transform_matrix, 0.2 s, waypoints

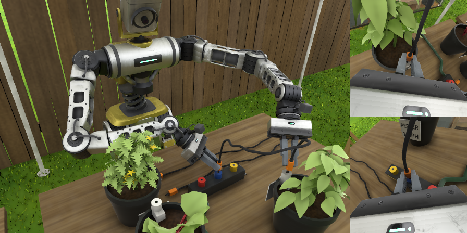R 496 51 100, 63 52 -58, 64 -77 0, 14. L 678 154 197, 58 -49 -65, -65 -76 0, 14. Base. Camera 982 -401 668, -74 44 -51, 52 86 -1
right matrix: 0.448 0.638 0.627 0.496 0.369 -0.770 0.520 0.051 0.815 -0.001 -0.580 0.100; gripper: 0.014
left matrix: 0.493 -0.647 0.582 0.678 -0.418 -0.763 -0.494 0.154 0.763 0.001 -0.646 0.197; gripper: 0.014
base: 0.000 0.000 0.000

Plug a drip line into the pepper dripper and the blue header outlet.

right matrix: 0.447 0.638 0.627 0.496 0.369 -0.770 0.520 0.051 0.815 -0.002 -0.580 0.094; gripper: 0.000
left matrix: 0.493 -0.646 0.583 0.677 -0.417 -0.764 -0.493 0.155 0.763 0.000 -0.646 0.193; gripper: 0.000
